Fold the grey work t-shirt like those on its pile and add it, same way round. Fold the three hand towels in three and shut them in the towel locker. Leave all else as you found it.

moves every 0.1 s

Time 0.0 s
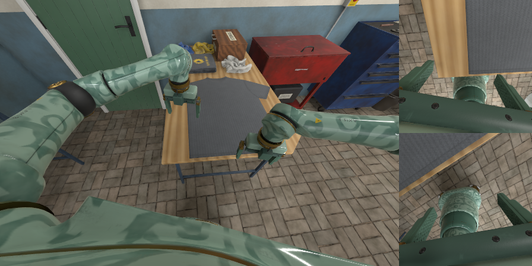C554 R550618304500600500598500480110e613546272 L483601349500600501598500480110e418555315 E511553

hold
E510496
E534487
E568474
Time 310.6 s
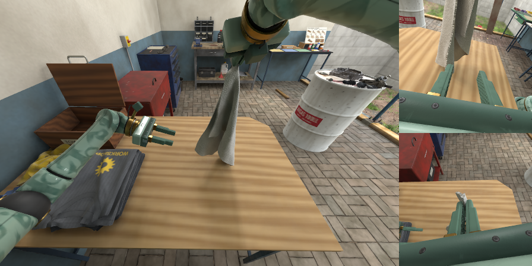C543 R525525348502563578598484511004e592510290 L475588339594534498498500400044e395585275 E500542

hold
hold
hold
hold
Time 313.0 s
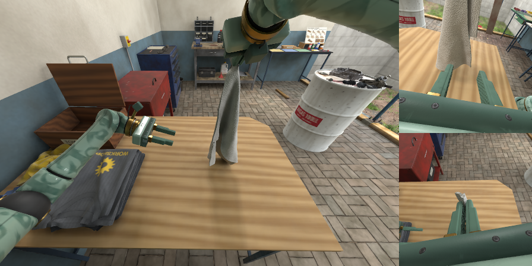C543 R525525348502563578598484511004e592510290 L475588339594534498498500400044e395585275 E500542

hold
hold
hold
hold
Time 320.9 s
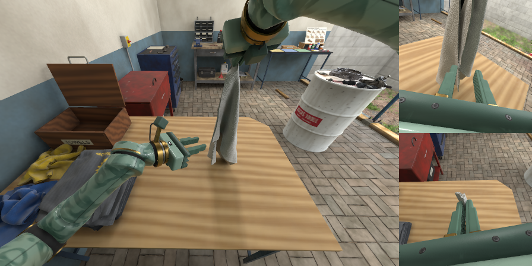C543 R525525349502563578598484511004e592510290 L501580326578531554557500418030e405601265 E500542

L514507513
L513508515
L508506510e512504503
L503502503500500500497
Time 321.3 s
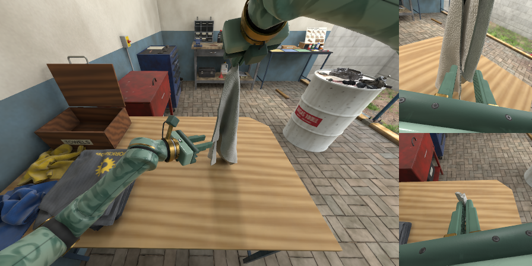C543 R525525349502563578598484511004e592510290 L507583331578531554557500418030e411602267 E500542

L500499499500500500497
hold
hold
L500500500
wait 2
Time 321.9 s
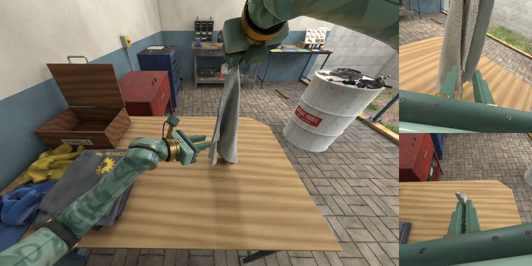C543 R525525349502563578598484511004e592510290 L507582331578531554557500418027e411603267 E500542

hold
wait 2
L505500503
L510501507
L512502508
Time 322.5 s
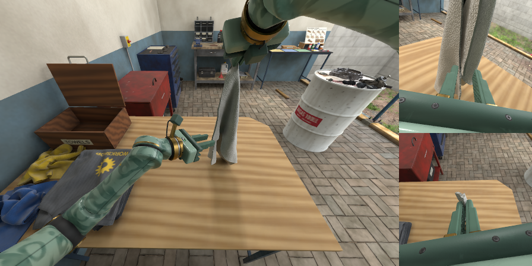C543 R525525349502563578598484511004e592510290 L509583333578531554557500418027e413603268 E500542

L512502508500500500497
L512502508
L511501507
L507500504
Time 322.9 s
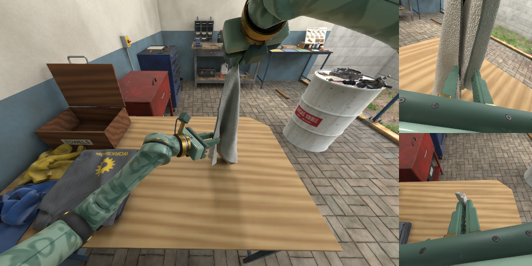C543 R525525349502563578598484511004e592510290 L514584336578531554557500418024e418602271 E500542

hold
hold
L499500499
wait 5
L500500500500500500485
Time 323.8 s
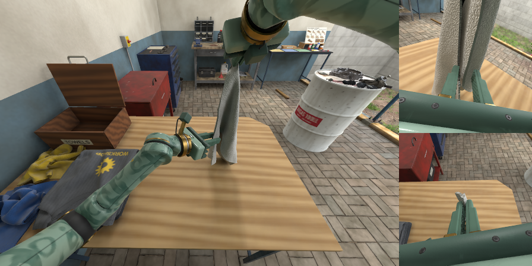C543 R525525349502563578598484511004e592510290 L514584336578531554557500418024e419602271 E500542

hold
hold
L500499499
L500499499500500500495
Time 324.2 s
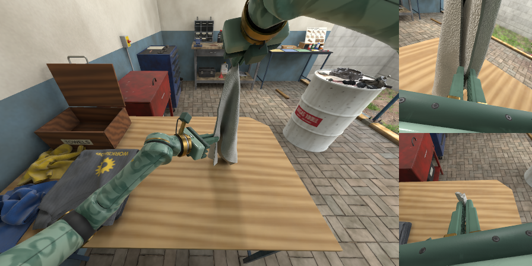C543 R525525349502563578598484511004e592510290 L514584336578531554557500418008e419602271 E500542

hold
hold
hold
hold
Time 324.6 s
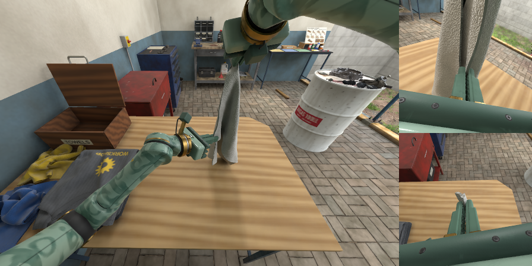C543 R525525349502563578598484511004e592510290 L514584336578531554557500418003e419602271 E500542

hold
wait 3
R501499499500502503500 L486494498502500504500
R501499499500504505500 L472489496504500509500
R501499499500505506500 L468486496504500511500
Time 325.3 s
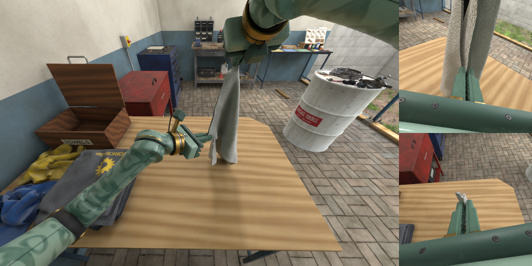C543 R525525348502563578599488507004e592510290 L507581335575535555557508418003e414600272 E500542

R501499499500505506500 L468484497504500511500
R502500499500505506500 L471483499504500512500
R503500500500505507500 L472482500504500512500
R503499500500505507500 L473481502504500514500
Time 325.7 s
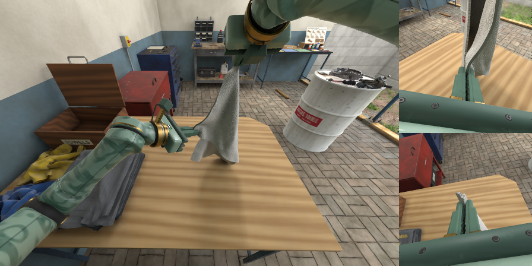C543 R526525349501563578600498500004e593510289 L495574335568544558554522419003e403591276 E500542

R503499500500506507500 L474480504505500516500
R503500500501506507500 L475479506506500517500
R503501501501506507500 L475477508506501517500
R503501501501505507500 L477475510506500517500e493468515
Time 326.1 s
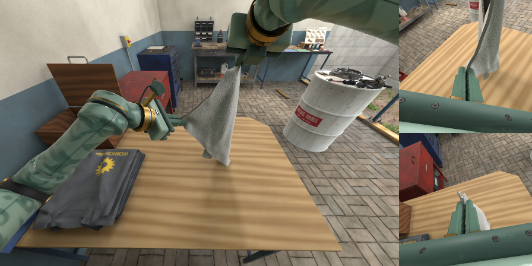C543 R528526349502562578599508492004e594510289 L484565338556555562546541422003e397577283 E500542

R503501501501505507500 L478474511506500517500e496468515
R503501501500506507500 L481474511506500517500e499467516
R503502501500506507500 L484473511506500517500e500467515
R503501501500505506500 L487472510506500517500e504466515
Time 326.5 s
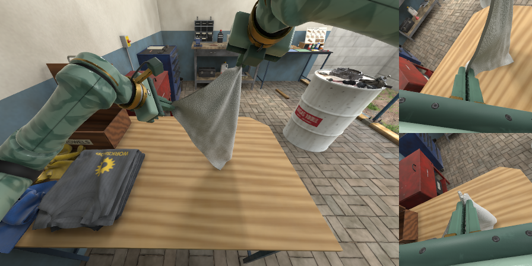C543 R529526350502562579597518484004e595511288 L476554343542561567534558426003e396564289 E500542

R503501500500504506500 L489472509506500517500e505466513
R503501500500504506500 L491471509506500517500e507467512
R502500501501505506500 L491469510506500517500e509467511
R502501501500505506500 L492468510506500517500e510468510
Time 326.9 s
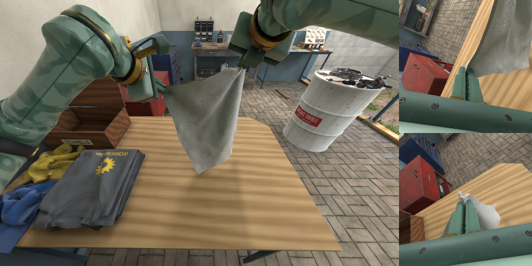C543 R530527350502562579594526478004e596511288 L472542348526563573517571432003e398550294 E500542

R501501501500504506500 L493468510506500517500e512468509
R502501501500504506500 L494468510506500517500e512468507
R502500500500504505500 L496469509506500515500e514471506
R501500500500503503500 L497479505504500510500e510484504
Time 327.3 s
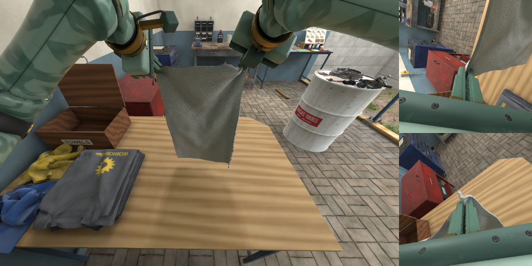C543 R531528351502562579590533472004e597512288 L470529352511562578500578438003e403536297 E500542

Le503495501
hold
hold
hold
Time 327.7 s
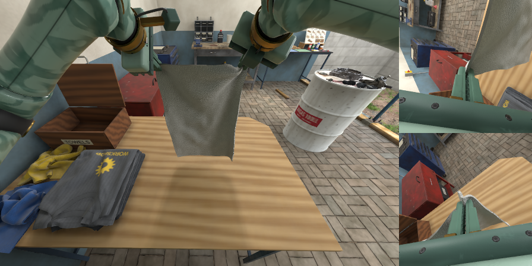C543 R531528351502562579590533472004e597512288 L470528352510561578499579438003e404535298 E500542

hold
hold
hold
hold
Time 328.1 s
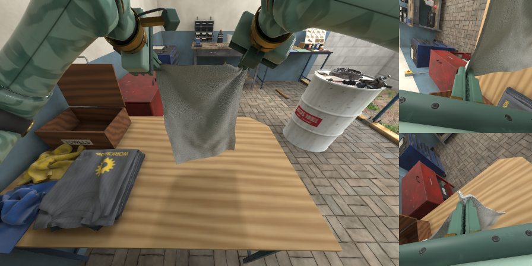C543 R531528351502562579590533472004e597512288 L470528352510561578499579438003e404535298 E500542

hold
hold
hold
hold
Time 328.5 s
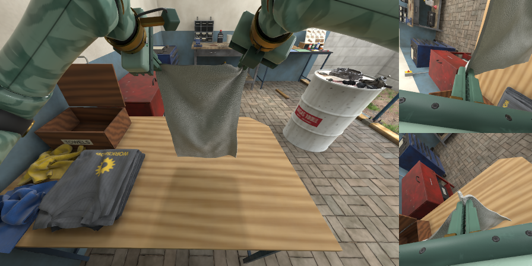C543 R530528351502562579590533472004e597512288 L470528352510561578499579438003e404535298 E500542

hold
hold
hold
hold
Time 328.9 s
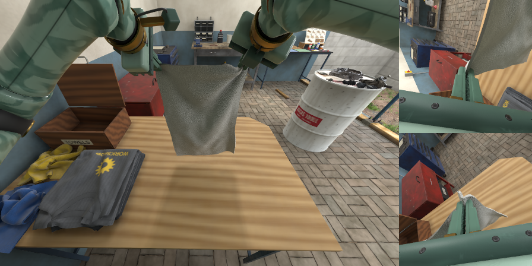C543 R530528351502562579590533472004e597512288 L470528352510561578499579438003e404535298 E500542

hold
hold
hold
hold
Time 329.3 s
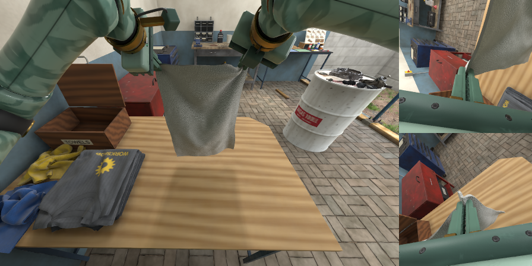C543 R531528351502562579590533472004e597512288 L470528352510561578499579438003e404535298 E500542

hold
hold
hold
hold
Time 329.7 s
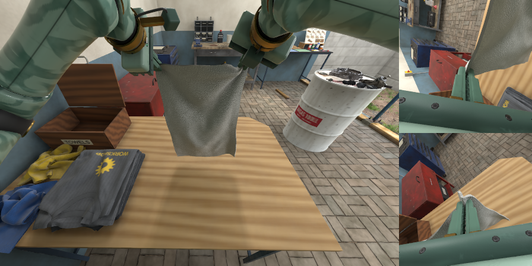C543 R531528351502562579590533472004e597512288 L470528352510561578499579438003e404535298 E500542

hold
hold
hold
hold
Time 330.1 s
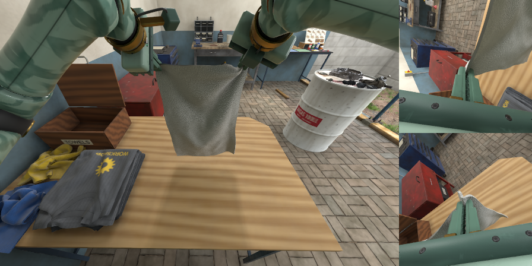C543 R531528351502562579590533472004e597512288 L470528352510561578499579438003e404535298 E500542

hold
hold
hold
hold
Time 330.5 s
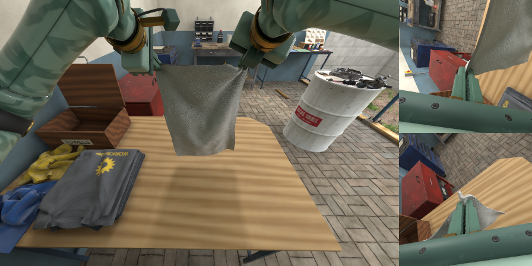C543 R531528351502562579590533472004e597512288 L470528352510561578499579438003e404535298 E500542

hold
hold
hold
hold
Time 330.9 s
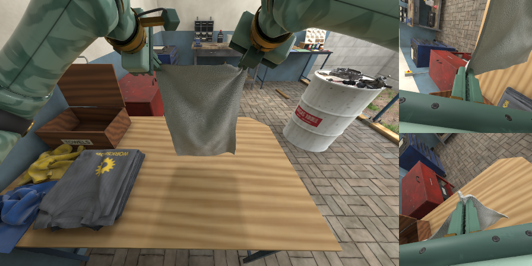C543 R531528351502562579590533472004e597512288 L470528352510561578499579438003e404535298 E500542

hold
hold
hold
hold
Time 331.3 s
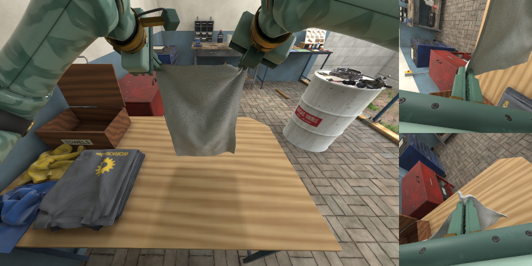C543 R531528351502562579590533472004e597512288 L470528352510561578499579438003e404535298 E500542

hold
hold
hold
hold
